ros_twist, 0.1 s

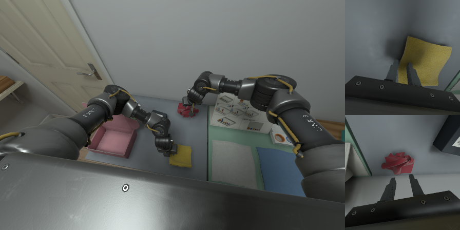R 620 -31 176, 40 9 -91, -23 97 0, 36. L 326 52 30, 0 -16 -99, -1 -99 16, 24. Base. Head 8 56. Camera 120 12 783, 55 8 -83, 14 -99 0

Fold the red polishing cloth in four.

right_twist: {linear: {x: 0.000, y: 0.000, z: 0.000}, angular: {x: 0.00, y: 0.00, z: 0.00}}
right_gripper: {position: 0.036}
left_twist: {linear: {x: 0.002, y: 0.020, z: 0.054}, angular: {x: 0.00, y: 0.00, z: 0.00}}
left_gripper: {position: 0.024}
cmd_vel: {linear: {x: 0.000, y: 0.000}, angular: {z: 0.00}}
head: {pan: 0.00, tilt: 0.00}
